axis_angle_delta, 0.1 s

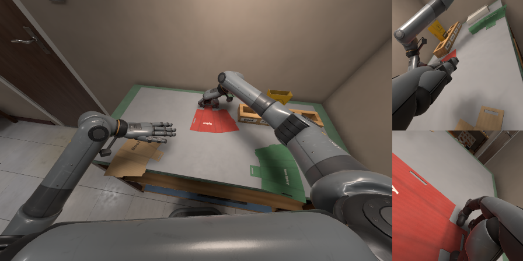R 692 -102 8, 5 0 -100, 29 96 2, 25, tips 16 18 107, 27 75 109, 6 44 66, -13 42 58. L 416 167 73, 5 -15 -99, -34 93 -16, 27, tips 59 -103 74, 33 -143 96, 6 -150 105, -22 -145 97. Base. Camera 122 -3 560, 59 -2 -81, -4 -100 0

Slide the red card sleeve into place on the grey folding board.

right position: -0.9 -0.1 -0.5; rotation: 0.01 1.00 -0.05 2.4; gripper: 1.0; thumb: 0.1 0.3 0.0; index: 0.0 -0.4 -0.1; middle: 0.0 0.0 0.0; ring: 0.0 -0.1 0.1
left position: 0.0 0.0 0.0; gripper: 2.7; thumb: 0.0 0.0 0.0; index: 0.0 0.0 0.0; middle: 0.0 -0.3 -0.4; ring: 0.0 0.1 0.0
base: 0.0 0.0 0.0
